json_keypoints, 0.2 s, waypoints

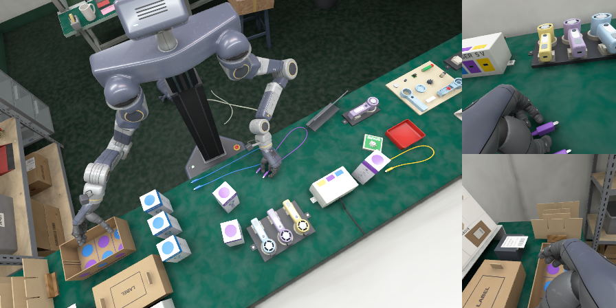R 426 -518 247, 71 -2 -71, -3 -100 0, 93, tips 15 -7 124, 21 101 125, 3 100 125, -13 101 122, -27 98 106. L 399 189 15, 18 -35 -92, -89 -45 0, 11, tips 15 -28 124, 15 -65 126, 7 -44 74, -10 -40 66, -21 -39 59. Base. Camera 766 -14 1111, -44 7 -90, 39 91 -12
{"right": {"points": [341.2, -515.8, 331.5, 427.9, -462.1, 246.7, 424.1, -574.8, 246.5], "thumb": [15.1, -7.2, 124.1], "index": [21.0, 100.7, 125.2], "middle": [3.5, 100.5, 125.4], "ring": [-12.5, 100.7, 121.6], "little": [-27.3, 98.0, 105.6]}, "left": {"points": [377.4, 231.4, 124.9, 385.5, 181.9, 14.8, 413.3, 195.9, 15.0], "thumb": [15.1, -28.3, 124.0], "index": [15.1, -65.1, 125.7], "middle": [6.5, -43.8, 74.2], "ring": [-9.6, -40.2, 66.0], "little": [-21.4, -39.3, 59.5]}, "base": [0.0, 0.0, 0.000]}

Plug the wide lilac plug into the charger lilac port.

{"right": {"points": [341.8, -515.7, 331.4, 428.4, -462.0, 246.5, 424.7, -574.9, 246.4], "thumb": [15.2, -7.4, 124.1], "index": [20.9, 100.8, 125.2], "middle": [3.5, 100.8, 125.4], "little": [-27.8, 100.7, 104.5]}, "left": {"points": [378.5, 231.2, 124.1, 389.1, 183.1, 13.9, 411.3, 194.2, 14.0], "thumb": [15.1, -32.3, 125.0], "index": [16.1, -59.1, 125.7], "middle": [6.5, -43.7, 74.2], "ring": [-9.6, -40.2, 66.1], "little": [-21.3, -39.3, 59.5]}}
